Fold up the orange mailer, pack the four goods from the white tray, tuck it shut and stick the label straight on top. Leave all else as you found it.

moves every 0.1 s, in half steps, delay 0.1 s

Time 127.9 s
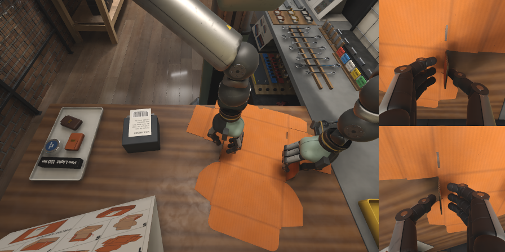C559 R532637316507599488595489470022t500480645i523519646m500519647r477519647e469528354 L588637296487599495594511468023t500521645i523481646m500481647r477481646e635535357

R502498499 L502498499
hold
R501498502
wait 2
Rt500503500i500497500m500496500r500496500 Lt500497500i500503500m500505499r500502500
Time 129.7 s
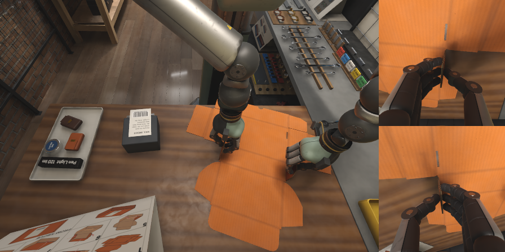C559 R532637315507599488595489470001t500488645i523506647m500507647r477507646e469528354 L588637296487599495594511468001t500512645i523493647m500493647r477493646e635535357

Rt500518492i500495497m500491497r500491497 Lt500487494i500504498m500507497r500504498
Rt500517492i500494497m500490496r500491496 Lt500483492i500506497m500509496r500506497
Lt500485493
Rr500490496 L500498504500498500500m500509496r500506497
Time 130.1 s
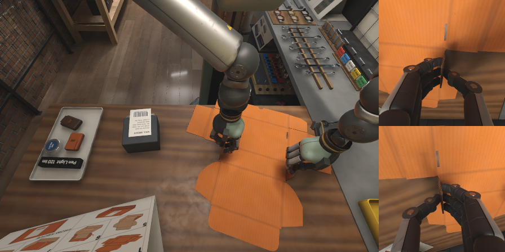C559 R532637315507599488595489470000t500491645i523507646m500506647r477506647e469528354 L588637295487599495594511468000t500509644i523494646m500494647r477494646e635535357

L501498506i500507497
R504498500500494500500 L508496512500494500500
R509498496500486500500 L518496520500486500500
R515498489500480500500 L527498532500480500500
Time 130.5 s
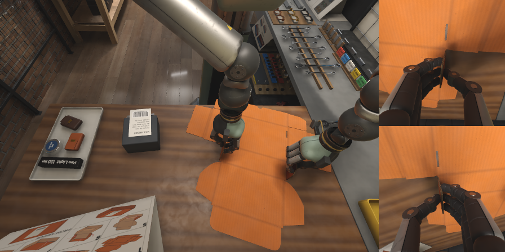C559 R533637315508599488595489472000t500491645i523506646m500506647r477506647e470528354 L588637296487599495595511470000t500509644i523494646m500494647r477494646e636535357

R521498484500474500500 L533498540500474500500
R524498485500472500500e531496490 L533498544498470501500
R525498487500472500500 L532498547498470501500
R521498488500476500500 L524498539500476500500
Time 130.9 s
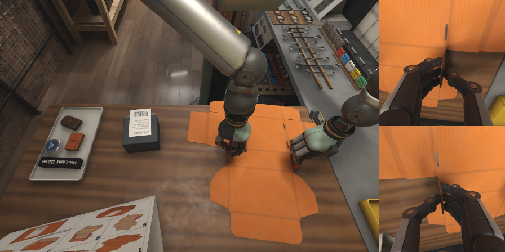C559 R537637312510599490599489490000t500491645i523506646m500506647r477506647e474528353 L595637304489599492599510488000t500509644i523494646m500494647r477494646e647535361

R513498494500482500500 L515498528500484500500
R507498497500490500500 L508498518500490500500
R502498499
R499498503500500500500
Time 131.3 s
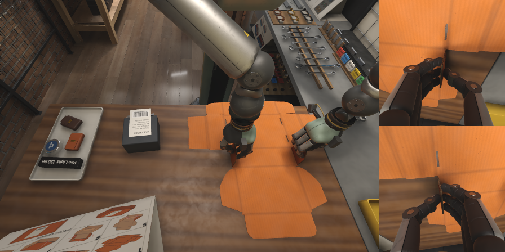C559 R540637310511599492599490504000t500491645i523506646m500506647r477506647e478527352 L599637310490599491599511502000t500509644i523494646m500494647r477494646e654535364

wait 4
R499498503i500495498r500489495
hold
hold
R497498503500502500500t500508497i500497499m500495498r500494498 L498498501t500493497i500503498m500505498r500503499
Rt500499500i500499500m500499500r500499500 L497498499500502500500t500501500i500501500m500501500r500501500
R497496503500502500500i500501500m500501500r500501500 L497496499i500499500m500499500r500499500
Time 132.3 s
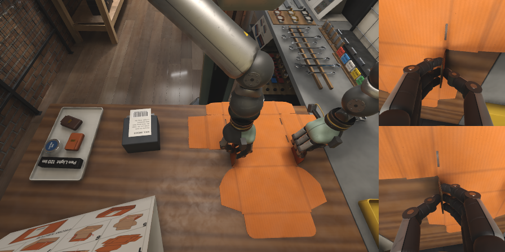C559 R540637310511599492599490503000t500490645i523507646m500506647r477506647e478527352 L599637310490599491599511502000t500510644i523493646m500494647r477493646e654535364

R499492503 L498492501
R499482503t500500499i500501500m500501500r500501500 L499480503t500500499i500499500m500499500r500499500
R499470503i500502500m500501500r500501500 L499468503t500501500i500499500m500499500r500498500
R499456503t500496500i500505500m500505500r500506500 L501456502t500505500i500495500m500495500r500495500
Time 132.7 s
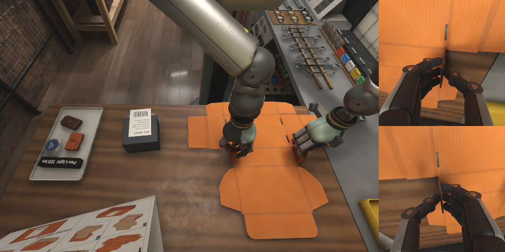C559 R540635310511599492599490503001t500488645i523508646m500507648r477507647e477526352 L598635310490599491599511502002t500512645i523492646m500492647r477492646e654534364

R499450503t500491499i500509500m500510499r500510499 L502452504t500510500i500491500m500490499r500491500e496470502
R499454503t500491500i500509500m500510499e502472505 L499454503t500508500i500491500
R499466503t500495500r500506500 L499466503t500504500
R501480502m500503500 L499482503
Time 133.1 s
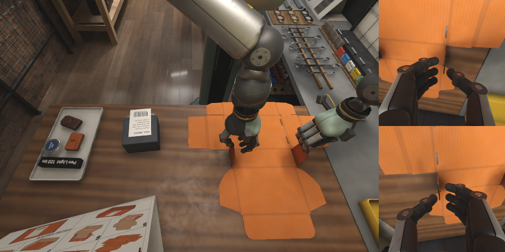C559 R540624310511599491599490503017t500481645i523516646m500516647r477516646e476521353 L598624310489599491599511501018t500519644i523484646m500484646r477484646e655528365

L501494502r500498500
Ri500500501
hold
R498500501499500498500 L500498500
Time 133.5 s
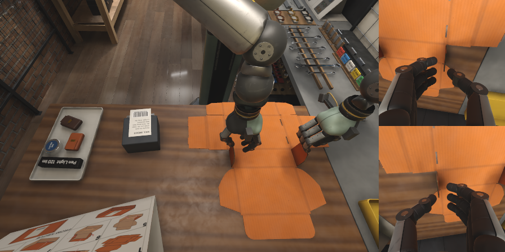C559 R540623310511599492599490503020t500480645i523518646m500518647r477518647e476519354 L598623310489599491599511502020t500520645i523482646m500482646r477482646e655527365

R486500484498500486500 L509500485499502512500
R473500464497498473500 L520502467497504528500
R461504443495496460500 L534504445495506542500
R456510426494494452500 L540510429495506546500
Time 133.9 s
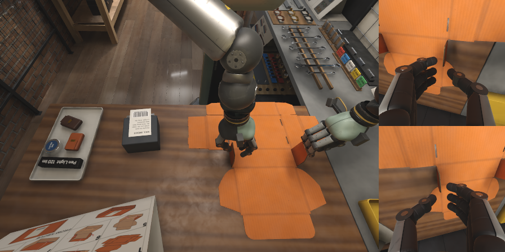C559 R537623305524597490597476504020t500480645i523518647m500518647r477518647e468522356 L601624304476597490597524499020t500520645i523482646m500482646r477482646e660529367

R451526417494494459500 L544524419495504542500
R456540417496496471500 L537538417495504528500
R466550425497500484500 L532552424496502515500
R476556436 L522558437498500505500
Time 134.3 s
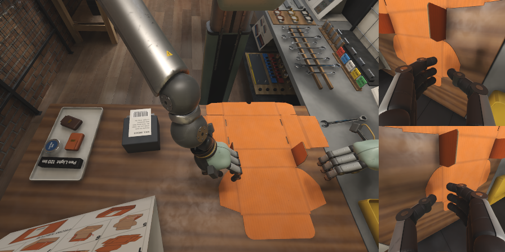C559 R528630286549586489587451508020t500480645i523518647m500518647r477518647e458534358 L610630286451587488587548494020t500520645i523482646m500482646r477482646e661540368

R490554458 L512554459
R497548479 L504546480
R500538496 L500538496
R503528503 L496530502
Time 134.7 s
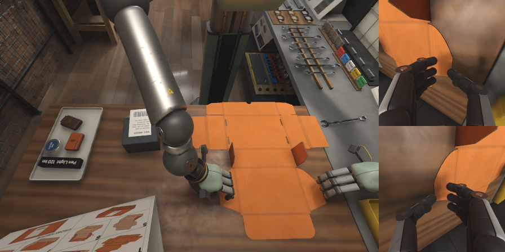C559 R525641278550586489586450508020t500480645i523518647m500518647r477518647e467544354 L612641278450586488587549494020t500520645i523482646m500482646r477482646e647549361

R505518502 L493518503
R510508502 L489510505
R516502502 L485502505
R521500504e523498492 L479500507t500501501
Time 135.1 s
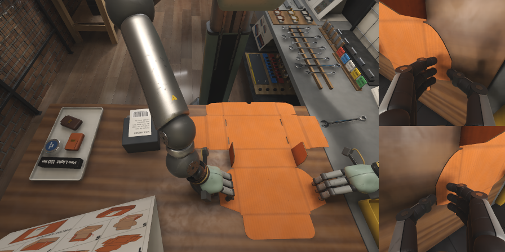C559 R527646278550586488586450508020t500480645i523518647m500518647r477518647e469547354 L611645278451586487587549494019t500518644i523482646m500482646r477482646e644552361

R521498504e522498490 L478500505
R522498505 L476502504t500501501
R520502504 L477504504
R517504503t500506499 L480506505t500497500
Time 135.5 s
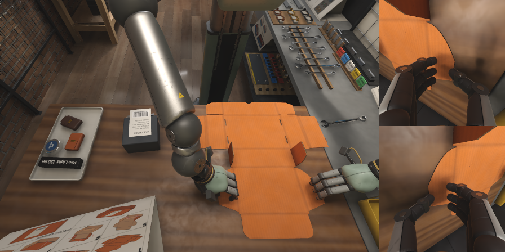C559 R529645278549586487587452507025t500475646i523518647m500518647r477518647e471546353 L609644278452587487588548495024t500523645i523482646m500482646r477482646e644552360

Rt500508499
Rt500509499 Lt500494499
R513504505t500510499 L485506505t500493499
R513498509t500510498 L485498507t500492499
R511490515t500511498 L484488509t500491499
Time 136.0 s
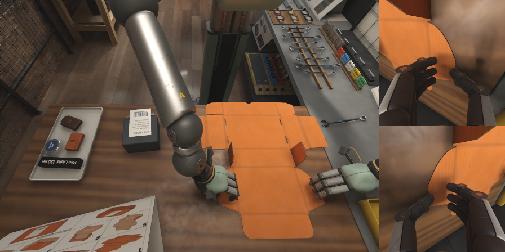C559 R529645278548587487588452507024t500476646i523518647m500518647r477518647e471546353 L609644278452587487588547495024t500524646i523482646m500482646r477482646e643552360

R514484516t500512497 L483482510500504504500t500490498
R518480510t500513497 L482478508t500487497
R519478507t500514496 L481478506t500486496
R520478504t500515496 L481480506t500484496
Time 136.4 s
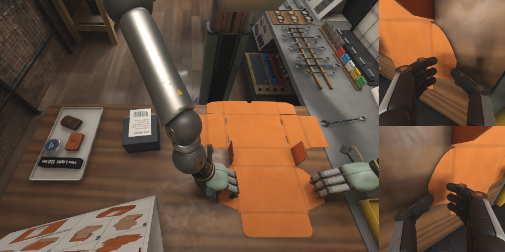C559 R529643279548587488587452507025t500475647i523518647m500518647r477518647e469544354 L608642278452587487588547494027t500527647i523482646m500482646r477482646e646549361

R520480504t500516495 L481482506t500483495
R520480504t500517494 L480482505t500482494
R520480504t500518494 L480480505t500481494
R520480504t500518494 L478480505t500481494
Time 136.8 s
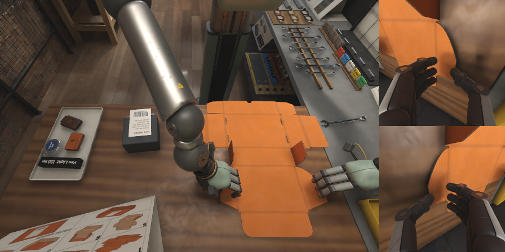C559 R530640279548587488588452507025t500475646i523518647m500518647r477518647e468541354 L607639278452587487588547494026t500526647i523482646m500482646r477482646e647547361

R522482505t500517494 L476484506t500482494
R522486505 L478488505
R519492507 L481492506t500490497
R508494503t500499501 L491494504t500501501
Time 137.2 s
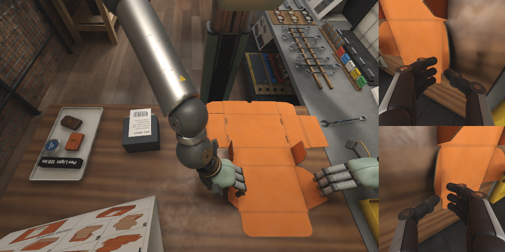C559 R533635279549586488587451508010t500490641i523518647m500518647r477518647e468539354 L605634279451586488587548493010t500510641i523482646m500482646r477482646e647545361

R488496503t500490504 L509496505t500510503
R474506505t500488505 L522504505t500512504
R465516505 L533514505
R461522502 L537522503t500506502
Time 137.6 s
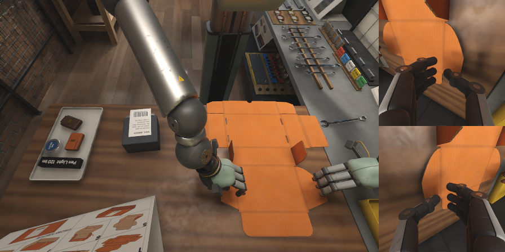C559 R531635280550586488587451508014t500486643i523518647m500518647r477518647e467540354 L606634279450586488587549493014t500514643i523482646m500482646r477482646e648546361

R463528501 L534530502e488516497
R470530501t500498500 L528530503
R484518503 L517516503
hold
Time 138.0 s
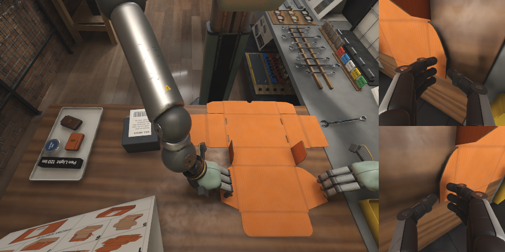C559 R524641279550586488587450508019t500481645i523518647m500518647r477518647e465543355 L613640279450586488587549493019t500519645i523482646m500482646r477482646e648548362

hold
hold
R499498503
hold
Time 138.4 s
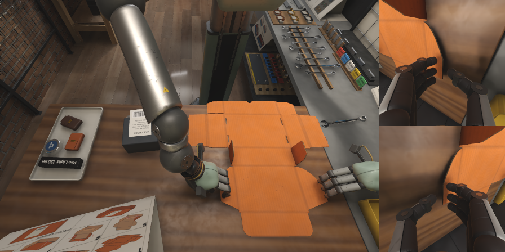C559 R523642280550586488587450508020t500480645i523518647m500518647r477518647e465544355 L614641279450586488587549493020t500519645i523482646m500482646r477482646e648549362

L498498505
hold
hold
hold
R495500502503500492500t500504500i500496500m500496500r500496500 L506500504503500507500t500497500i500503500m500502500r500502500
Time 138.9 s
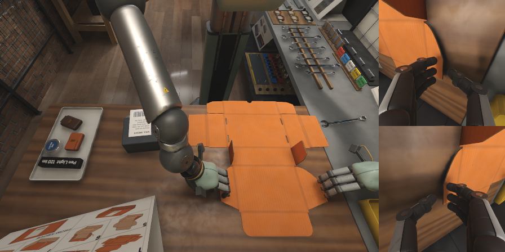C559 R523642280550586488587451508020t500480645i523518647m500518647r477518647e465544355 L614641279451586488587549493020t500519645i523482646m500482646r477482646e648549362

R491500504507500486500t500505500i500494500m500495500r500495500 L512502503507500515500t500495500i500504500m500504500r500504500
R487502506508500483500t500505500i500494500m500495500r500495500 L514504502508502518500i500504500
R489500505507500481500t500505500i500494500m500495500r500495500 L514502502506502519500t500495500i500505500m500504500r500504500
R489500505506498484500t500505500i500494500m500495500r500495500 L512502501506500517500t500495500i500505500m500504500r500504500
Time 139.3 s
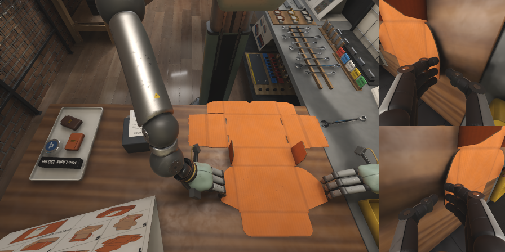C559 R521643280558581492581442505011t500484645i523512647m500513647r477513647e464547356 L616642278441581492581558495012t500516645i523486646m500485646r477485646e643553360

R494502505505498487500t500505500i500494500m500495500r500494500 L509500505505500515500t500495500i500505500m500504500r500504500
R502502504504500489500t500505500i500494500m500494500r500494500 L501500506503502512500t500495500i500505500m500504500r500504500
R507502506503500492500t500505500m500494500r500495500 L497502508503500507500t500495500i500505500m500504500r500504500
R512502503t500505500 L487504510502500504500t500495500i500505500m500504500r500504500
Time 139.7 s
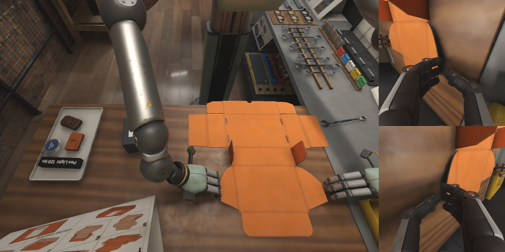C559 R520643280565576495576435503001t500489645i523507647m500508647r477508647e464551356 L618642278434575495575566496004t500511645i523491647m500489646r477489646e635562360

R514502502t500508497i500495498m500496498r500495498 L486502508m500504500r500504500
R515504504t500511495i500494497m500493497r500493497 L482502508m500504500r500504500
R517500503t500504498i500499499m500496498r500498499 L482498508499500498500t500497499m500502500r500501500
R521484504500500511500t500502499 L479482507500500489500t500493497i500502499m500503498r500502499
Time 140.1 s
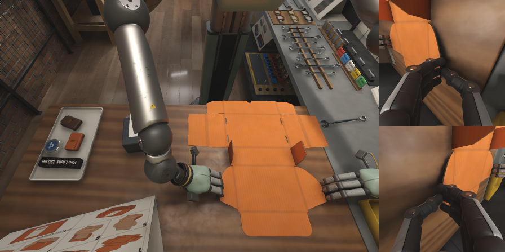C559 R524644280567575496575434503000t500494644i523499645m500507647r477500645e465552356 L615644278433574496574567497000t500507645i523498645m500492647r477494646e633564361

R528466503501502522500i500502502 L473464508499498478500t500495498i500499501m500502499r500500499
R537458505499502527500t500505498i500503502m500494498r500502501 L466454511500500471500t500494497i500497502m500504498r500501499
R548460505499500531500 L456458513500500467500t500494497
R556464503500500535500t500507497i500504502e578446474 L446466511499500463500t500493497i500497502m500505498r500501500
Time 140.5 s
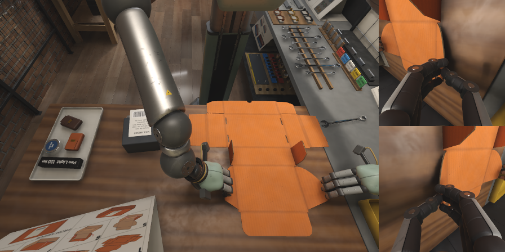C559 R529638280554584495584446502000t500493645i523496643m500507647r477500645e468545354 L609637278446584495584554497000t500506645i523502643m500492647r477495645e635553358

R565474504501502537500m500493497r500499500e599456475 L439474510501500462500t500493497i500497502r500502500
R567490503501502537500t500508496i500503501e614472475 L436490509501500464500t500492497m500506498
R565504504500502533500t500508496m500492497 L434504510500498467500t500491496i500498501r500502499
R561518503501502526500t500508496i500502501r500498499 L436518509499498474500t500491496i500499501
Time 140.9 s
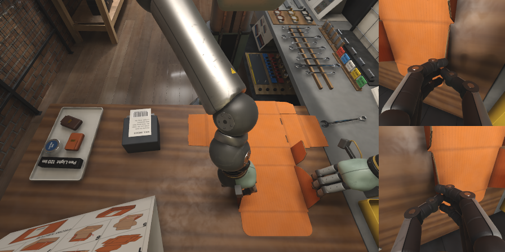C559 R539633280533594495594467501000t500495644i523496643m500507648r477500645e485534350 L599632278467594495594533498000t500505644i523502643m500492647r477496645e629543356

R552530503t500508496m500491496 L447532509501500488500t500490495m500507497r500502499
R541540503500500500500t500507497i500500501 L459544507503500501500t500494497i500500501m500506497r500499500
R529548502499500492500t500503499i500502502m500493497r500499500 L469554510501500508500t500497499i500500501m500505498r500498501e477536504
R521548502501500487500t500502499 L479552507499502512500e495536504
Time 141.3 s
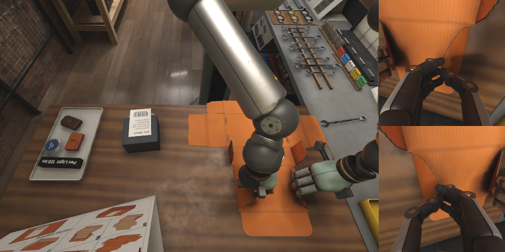C559 R552639280525597495597475501000t500495643i523497644m500508648r477503646e502538349 L586638278475597495597525499000t500503644i523495646m500490647r477497644e615546355

R510540502500500485500t500503499 L492540506498502514500t500497498
R504530505499500487500 L498530505499500513500t500495497i500505498m500506498
R500516504t500504498i500502500 L501516506t500496498
Rt500505498m500492497r500499499 L499514507t500496498
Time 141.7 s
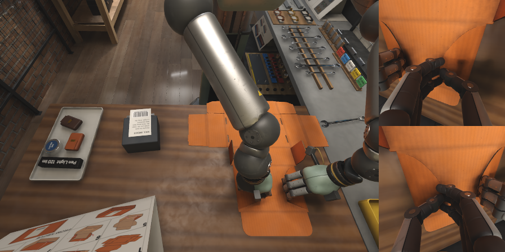C559 R554645280533594495594467501000t500495643i523498645m500508648r477501646e500545349 L584645278467594495594533499000t500504644i523496646m500490647r477496645e615552356

R502514505t500506498i500501500r500499499 Lt500495498m500507498r500501500
R502506505501500502500t500506498m500491497r500499499 L501506506498500496500t500494498i500503499
R500486504500500511500t500507497i500499500r500499499 L503486507499500487500t500493497i500504499m500508497r500502499
R494464505499500518500m500490496r500499500 L511464506499500483500
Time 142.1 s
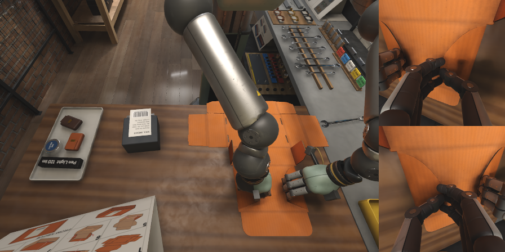C559 R554646280532594495595468501000t500496643i523500644m500509648r477500645e500545349 L584645279468595495595532499000t500503644i523498646m500490647r477496645e615552356

R482446504498502516500t500508496m500489496r500498500 L520446506500500485500t500492496i500503499m500509497r500502499
R467446509500502511500i500499500 L533446509500500489500t500491495i500502499m500510496
R455456507502500504500t500504498m500491497r500501501 L544456509
R447466504500498496500t500503499i500502501m500492497 L553468507500500504500t500492496m500510497
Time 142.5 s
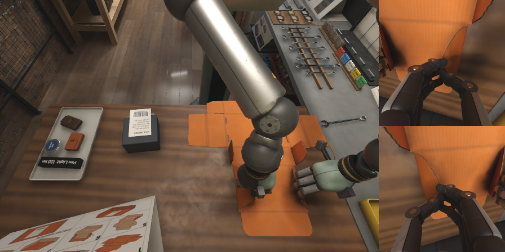C559 R550637280523597495597477500000t500496643i523498644m500509648r477498644e500537349 L588636278477597495597523499000t500503644i523501644m500490647r477498644e618544355

R442478502500498485500 L559478504501500517500t500491495m500510496
R444482503501500478500t500504498r500501500 L555482506501502522500t500490495i500501500m500511496r500501500
R453472504500500480500m500492497 L545472506500502520500
R469468505499498487500 L527468506499500513500r500502500
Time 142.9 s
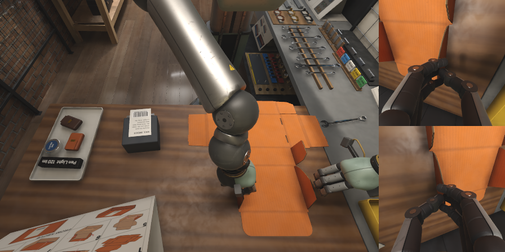C559 R537631280534594495594466501000t500495644i523500645m500508648r477500645e484534350 L601630279466594495594534498000t500502643i523502644m500490648r477499644e631541356

R486478504t500501500i500502501m500494498r500503501 L514480507r500501500
Rt500499500i500503501m500495498 L503494507t500492496m500511496
Lt500496498i500498501m500509497r500498501
Lt500500499i500496501m500506498r500496501
